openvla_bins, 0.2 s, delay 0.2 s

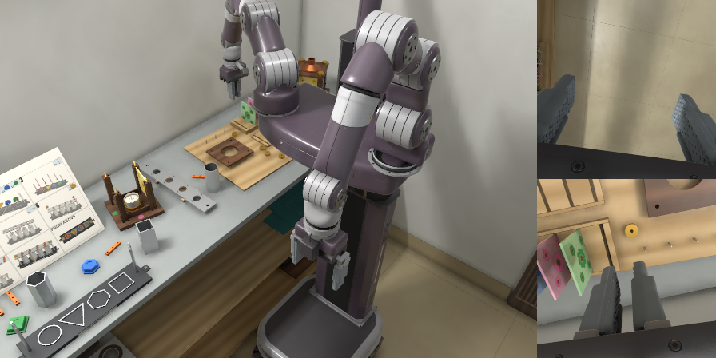R -132 -325 1788, 0 77 64, -72 45 -53, 16. L 103 189 972, 1 76 65, 75 42 -51, 94. Base. Camera 1108, -1 -76 -65

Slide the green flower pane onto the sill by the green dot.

131 125 131 128 127 127 43 128 128 128 128 128 128 255 128 128 128
